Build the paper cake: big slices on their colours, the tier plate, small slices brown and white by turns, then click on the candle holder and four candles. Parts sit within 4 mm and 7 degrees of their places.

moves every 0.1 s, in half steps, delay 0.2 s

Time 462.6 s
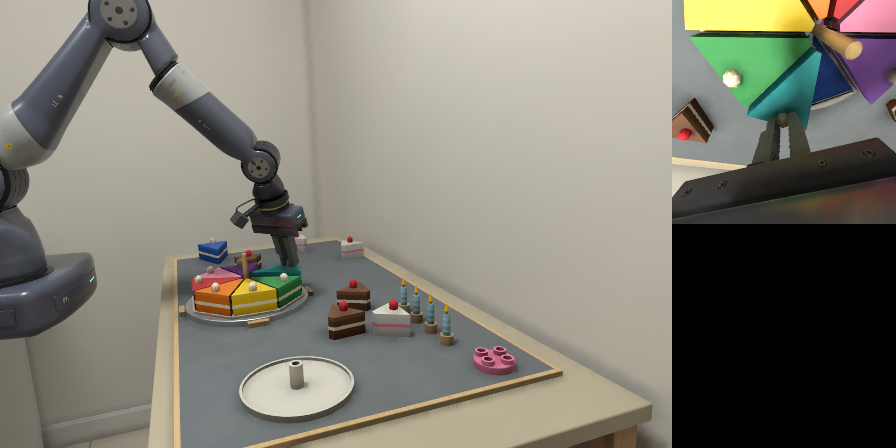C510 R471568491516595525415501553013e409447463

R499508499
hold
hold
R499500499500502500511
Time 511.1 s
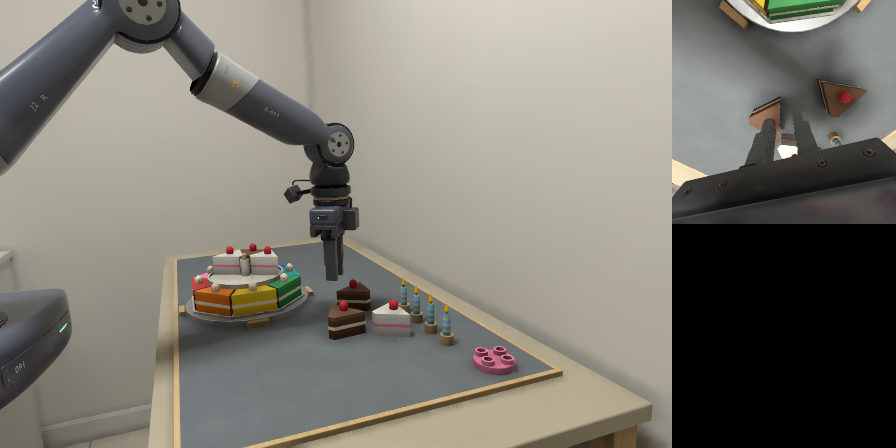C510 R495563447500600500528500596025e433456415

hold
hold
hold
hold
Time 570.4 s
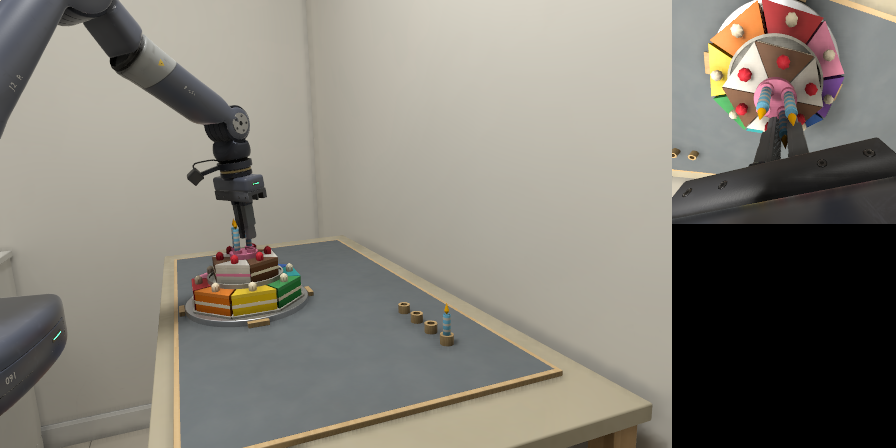C510 R450551488508599509425500567011e405444426

R499494499501500499500
hold
hold
R499494499500500500507
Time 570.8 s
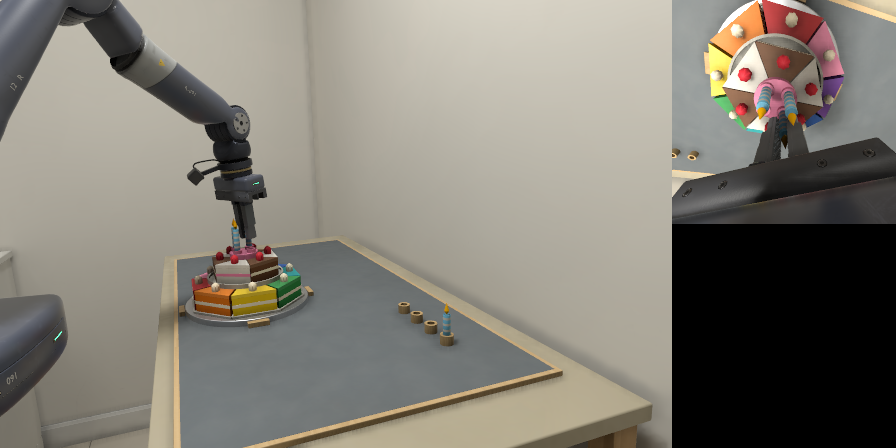C510 R450551488508599509425500567011e405444426

hold
hold
hold
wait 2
R499496496
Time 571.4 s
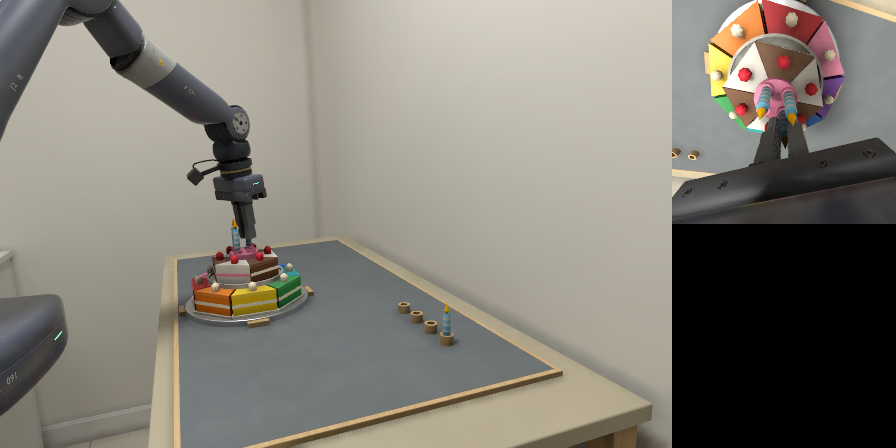C510 R450551488508599509425500567018e405444426

R500478497
R500454497
R497436497
R502432496500500500504
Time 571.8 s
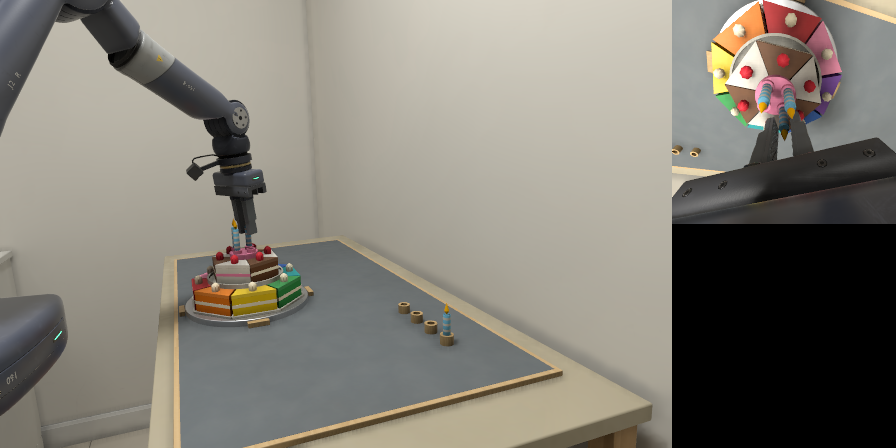C510 R450548488508599509425500567018e405443425

R519446485
R539468469
R564488451500498500500
R584504438
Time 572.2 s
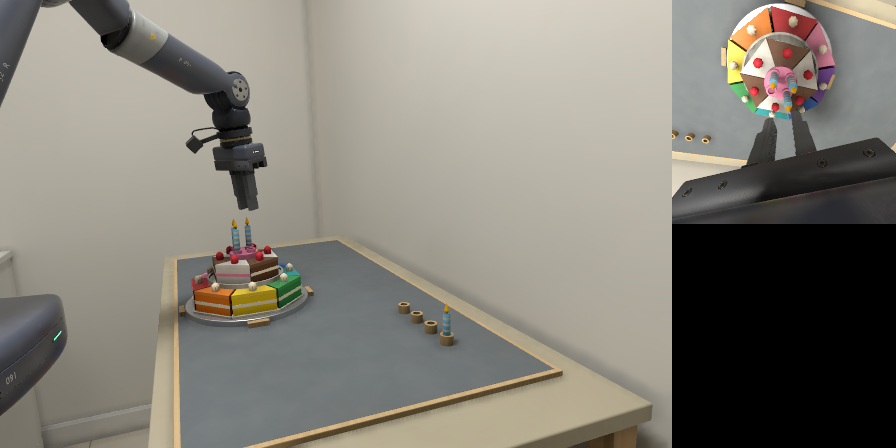C510 R453535486508599509425500566022e402439420

R597518429500498500500
R606522423500496500500
R609526420
R606528420
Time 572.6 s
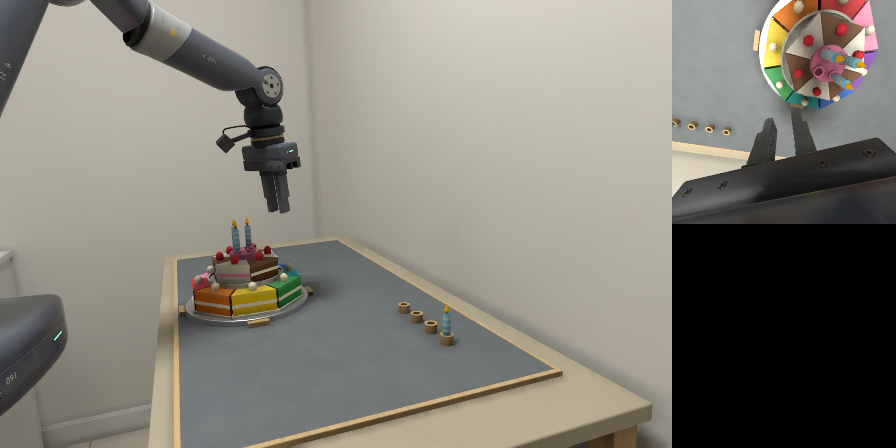C510 R475538470508599509424500565022e414441414

R608530419501498499500
R606530423501496499500
R606532423499496499500
R605534422
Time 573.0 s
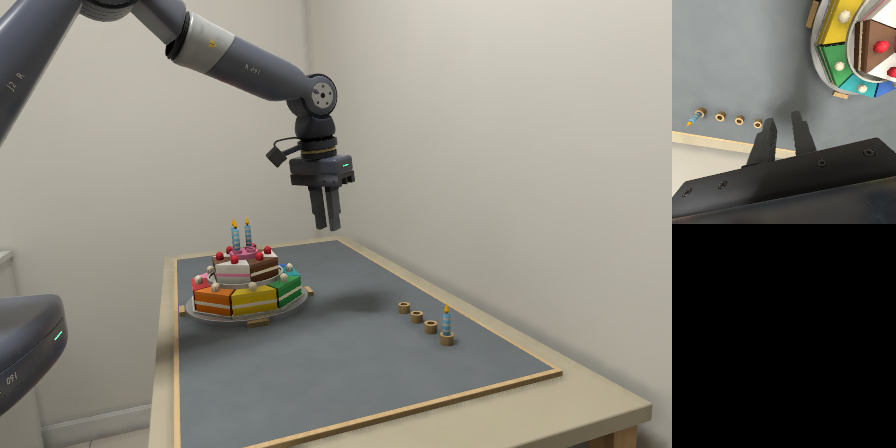C510 R499544453507599510422500563022e428449409

R606536420499498499500
R603540423
R596546430501498499500
R587550435501498499500
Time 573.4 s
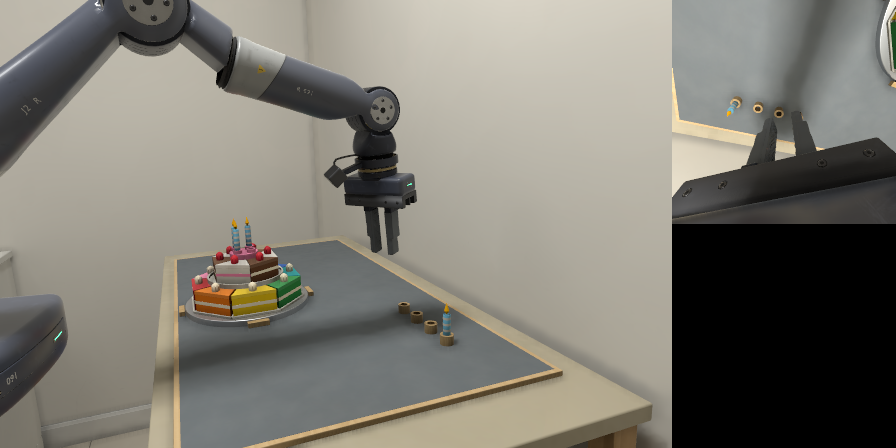C510 R519552438507599509421500562022e439460405

R568556447
R548564464499498499500
R526572481
R507572493
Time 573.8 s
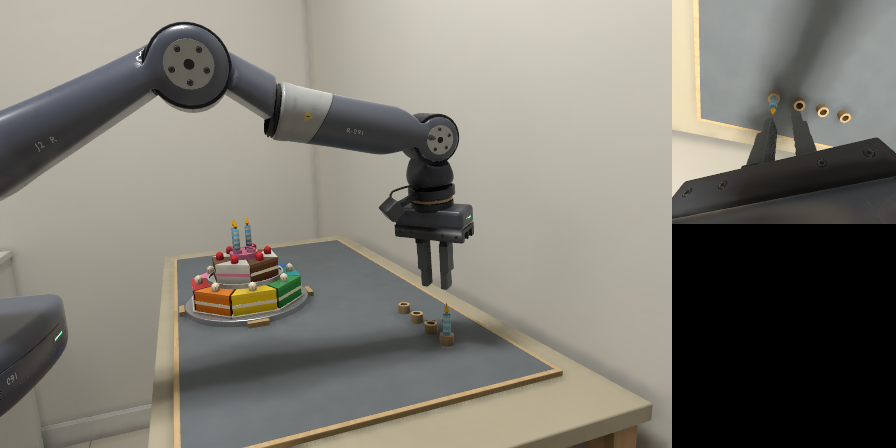C510 R537566424507599509420500560022e454483398

R499558499
R497540500
R499518501
hold
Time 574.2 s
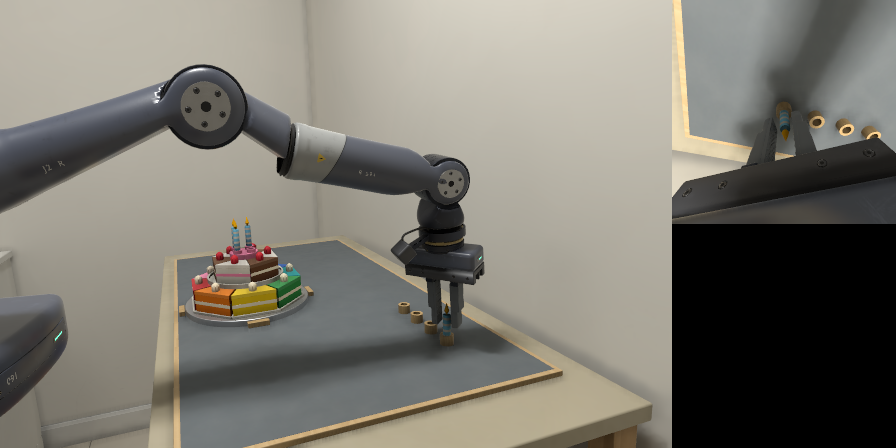C510 R539578424507599509420500560022e457491398

R499498499
hold
R499498499500500500495
hold
hold
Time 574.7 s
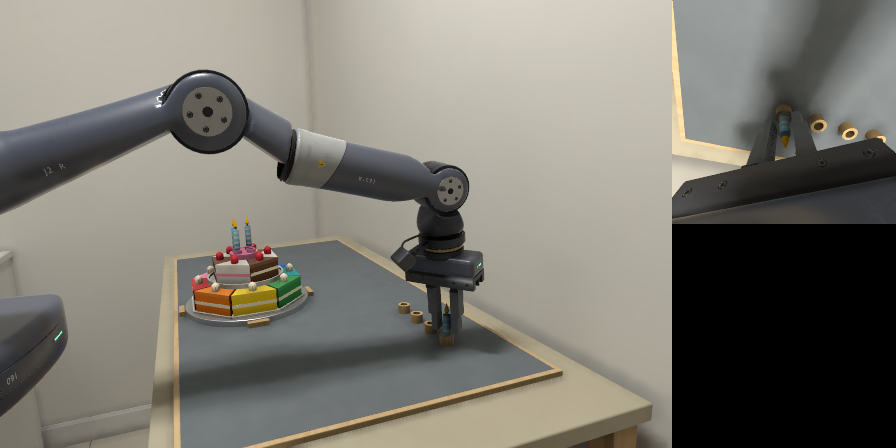C510 R539580424508599509420501560022e457492399

R497498497501500499495
hold
R499498499500500500497
hold
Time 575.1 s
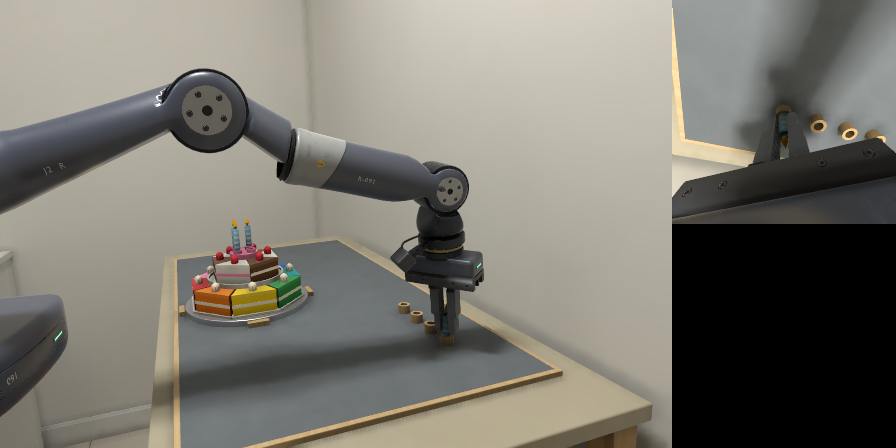C510 R539580424508599510420501560012e457492399

R497498500500500500497
R499494499500500500497
R499474499500500500497
R499452499
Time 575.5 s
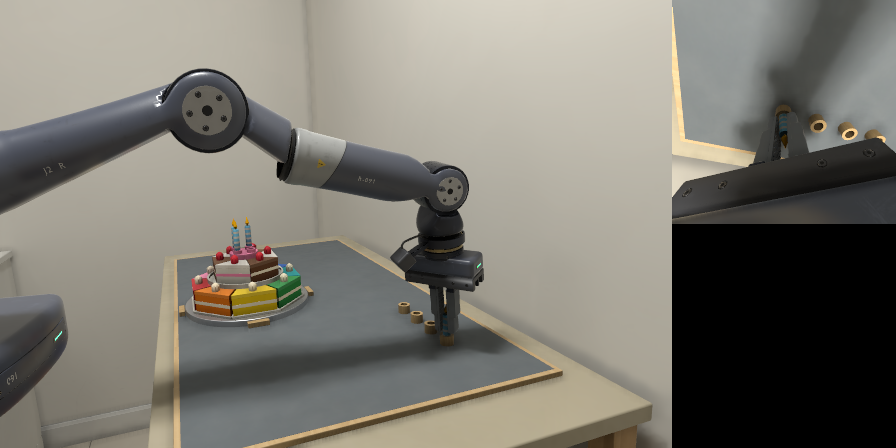C510 R538580424508599509420501560011e457492399

R494436500500498500500
R486434505500494500500
R467440520500482500500
R445450535500470500500
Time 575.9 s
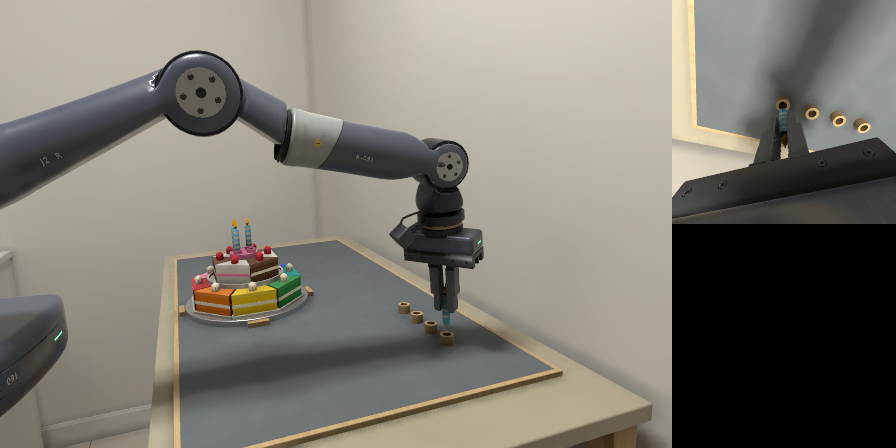C510 R538569424508599509419501559011e456487398

R422458551500456500500
R407462559500448500500
R396466567500440500500
R388470571500436500500
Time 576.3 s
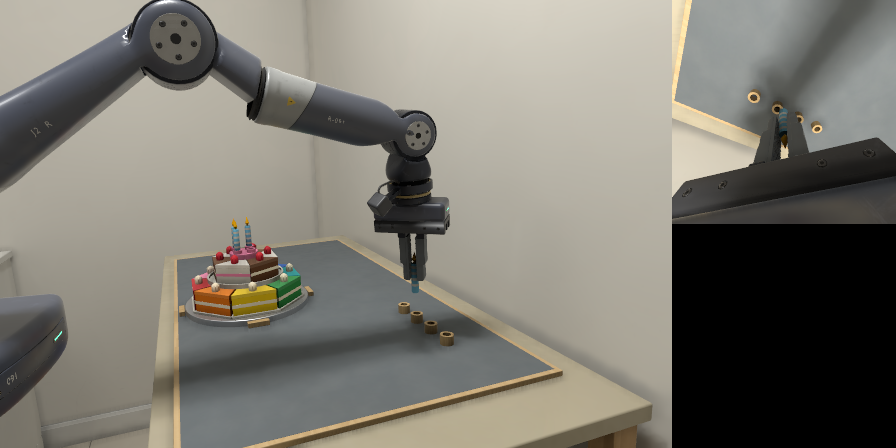C510 R522558435505599511405501531011e445467403

R384472572500434500500
R386474571501436501500
R384474572500434503500
R384476572499434501500
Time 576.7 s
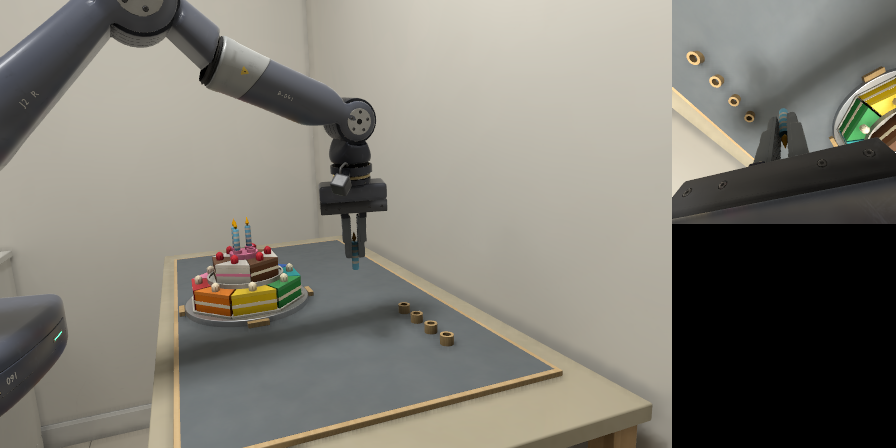C510 R501553449500599512401502488011e435456408

R384478572500434500500
R386478571501436501500
R391480568501438501500
R403486560500444500500
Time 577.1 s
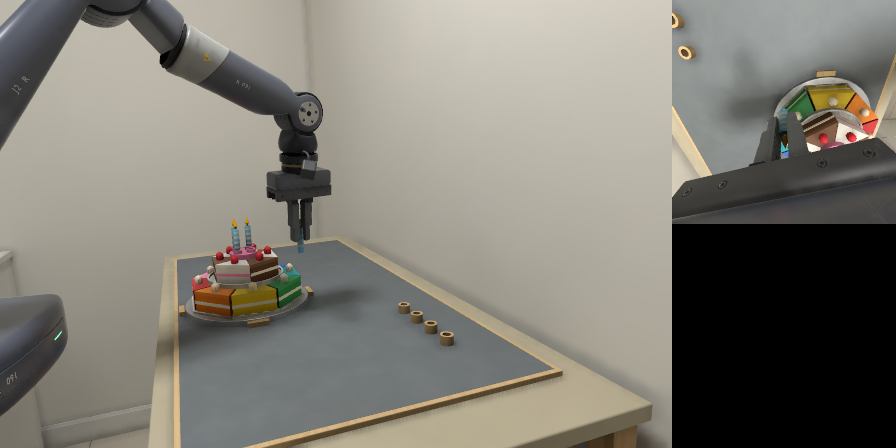C510 R473548468494599509422501437011e419446416

R418494549500452500500
R435500539501464501500
R461506523501478501500
R481512509500490500500
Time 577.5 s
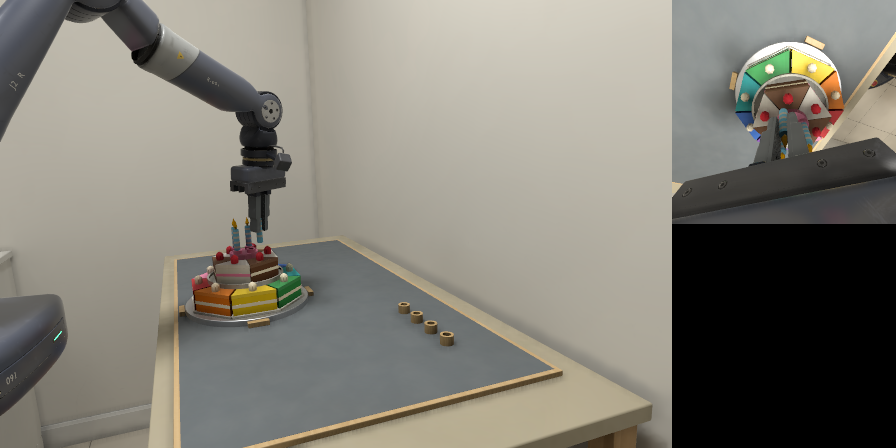C510 R454546480491599506450501413011e411444422

R491510503500496500500
R497502500
hold
hold
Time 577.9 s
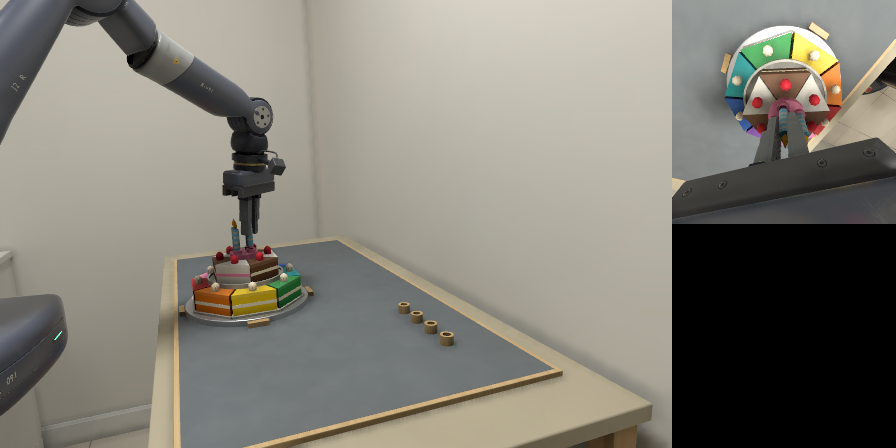C510 R452548482490599506455501411011e410445423

hold
hold
hold
R500498497
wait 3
R499502499
R500506497
R500508497
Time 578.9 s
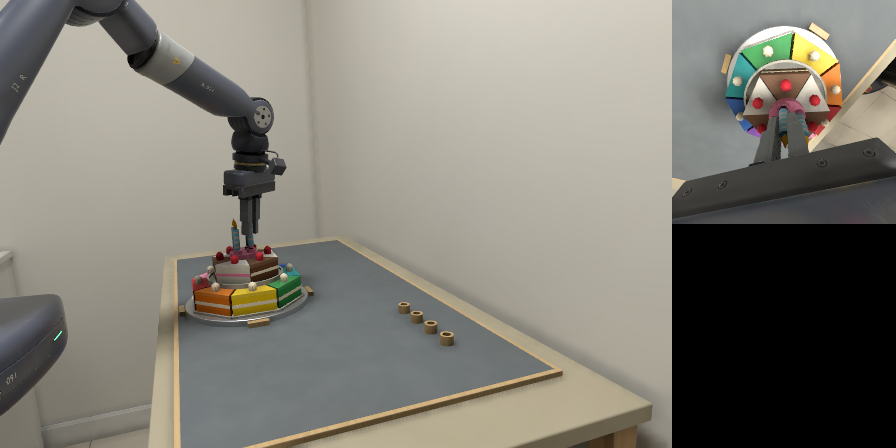C510 R452548482490599506455501411011e411445423

R499506499
R499508499
R499510499
R500512497
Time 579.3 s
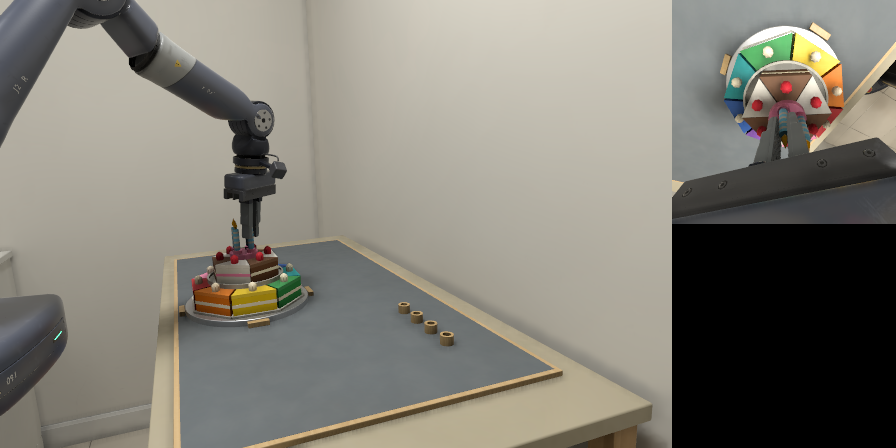C510 R452550482490599506455501411011e411446424

R500512497
hold
hold
R501502499
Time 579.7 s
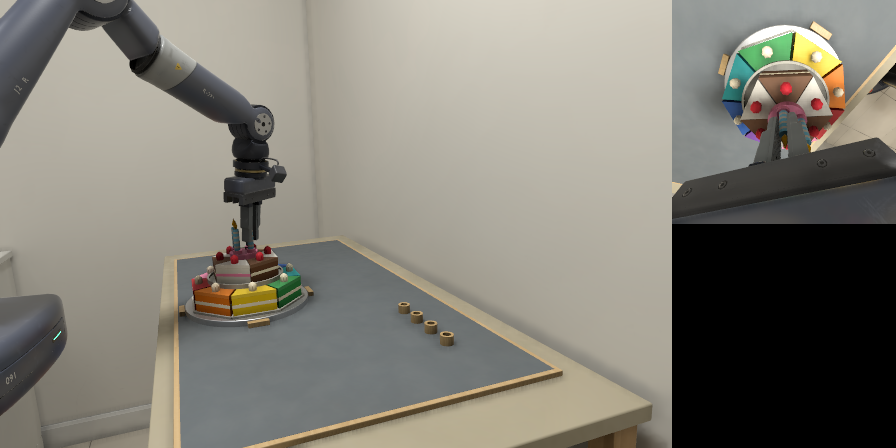C510 R452552481490599506455501411011e412446424

R501496499
R500494497
hold
hold
R501494499500500500507
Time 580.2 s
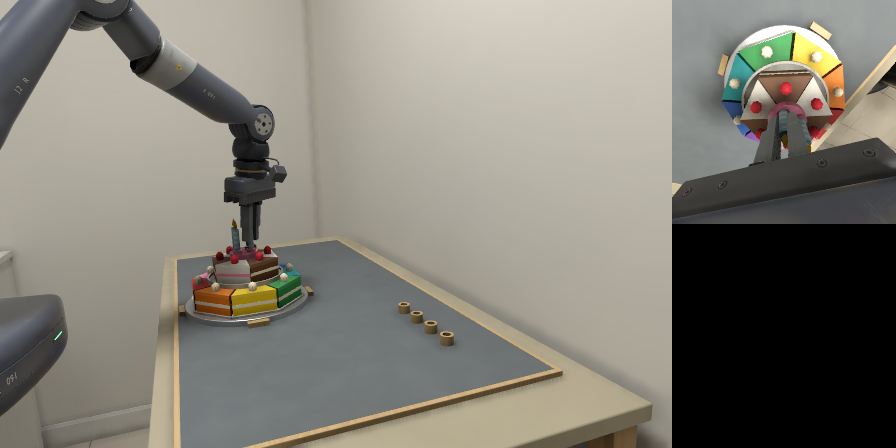C510 R452552481490599506455500411011e412446424

hold
hold
hold
R497488497
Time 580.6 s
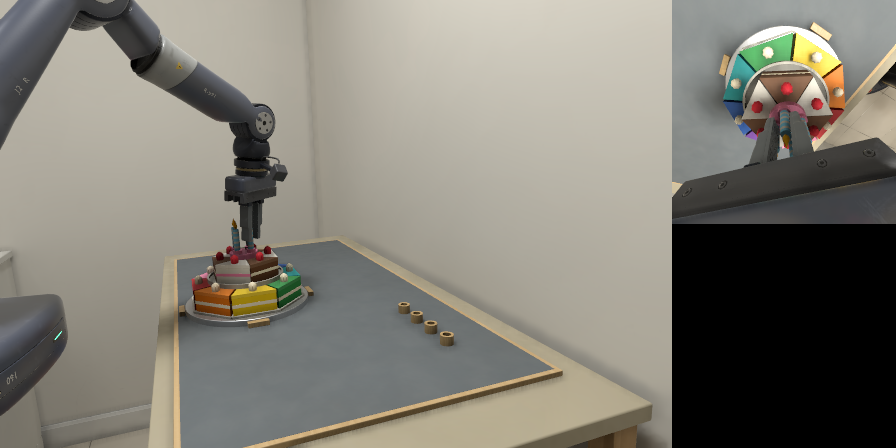C510 R452551481490599506455500411018e412446424

R497466497
R499446499
R499434499
R488434490500500500540
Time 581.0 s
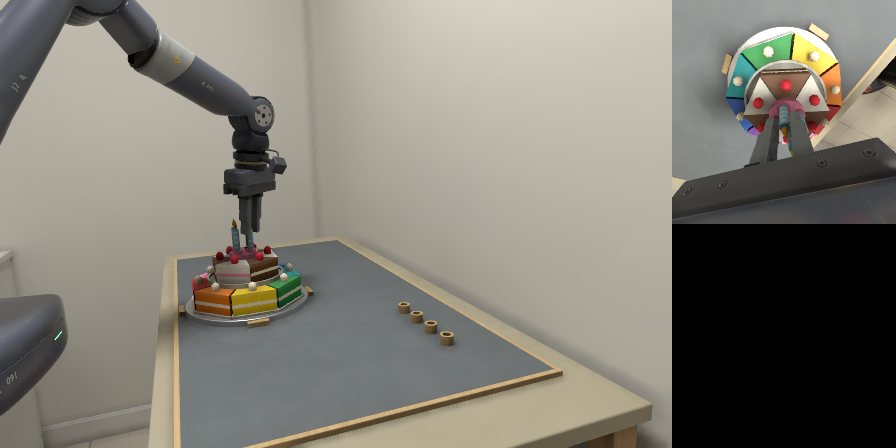C510 R452546481490599506455501411018e411445423

R470444473500500500540
R452454457500500500540
R441464445500500500532
R436472442
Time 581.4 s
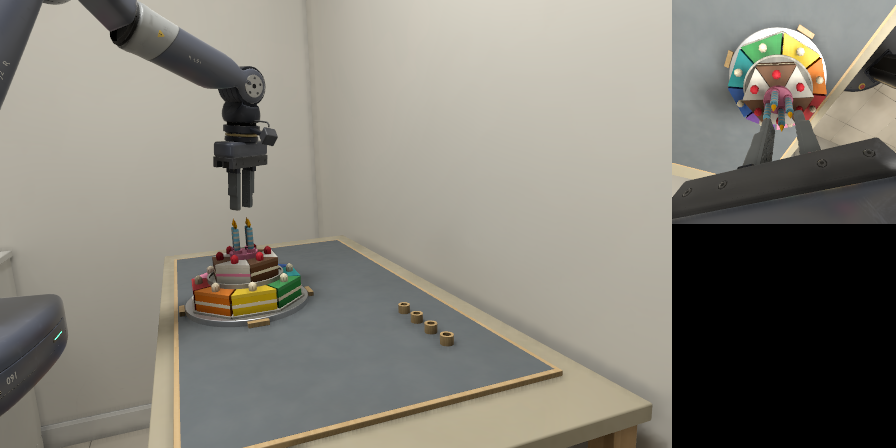C510 R448533478490599506455501411032e405439417

R438478445
R448486453
R466494469
R481498482
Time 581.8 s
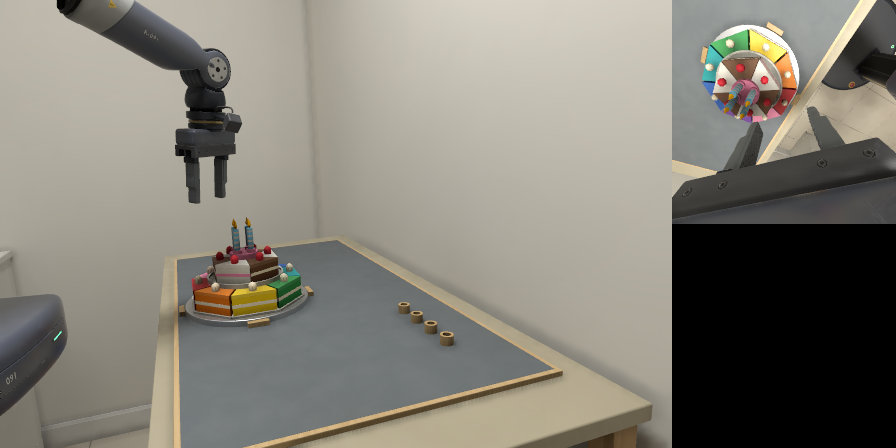C510 R434527466491599506455501411060e393428404

hold
hold
hold
hold
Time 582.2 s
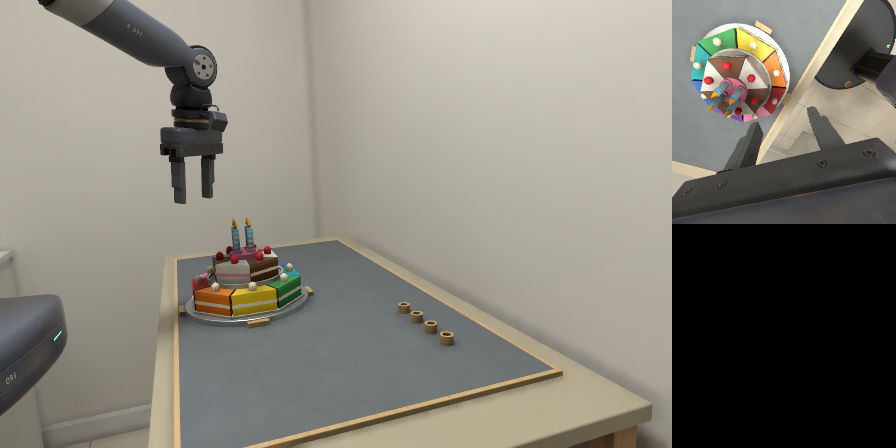C510 R431527464491599506455501411060e391427402

R500498497
hold
hold
hold
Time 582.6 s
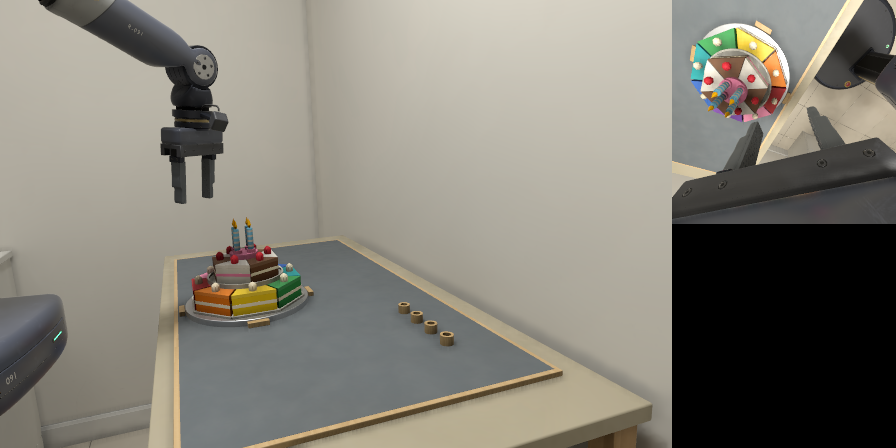C510 R431527464490599506455501411060e391427402

hold
hold
hold
hold
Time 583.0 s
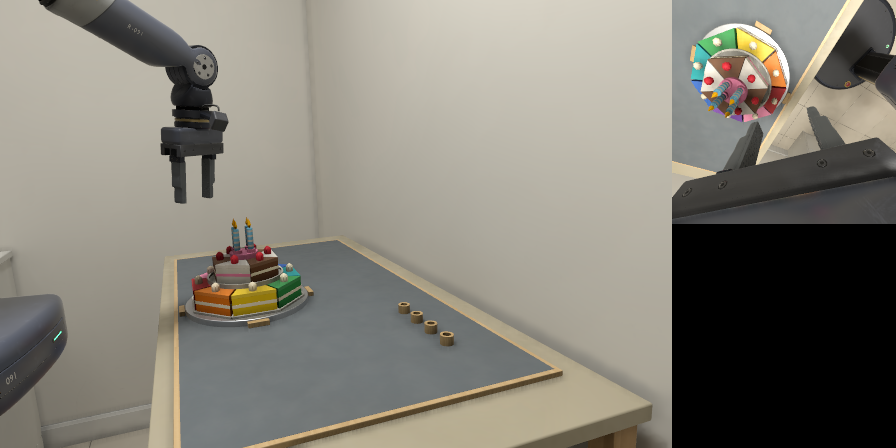C510 R431527464490599506455501411060e391427402

done
